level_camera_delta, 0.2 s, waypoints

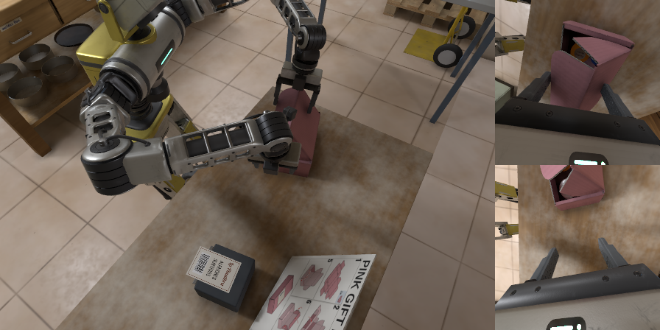R 51 644 437, 7 96 28, 97 0 -22, 76. L 121 687 692, -15 97 -17, 96 11 -25, 95. Base. Camera 846, -2 82 57, 100 2 0

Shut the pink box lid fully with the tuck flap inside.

R500500500 L504514499496500485494 B500500500
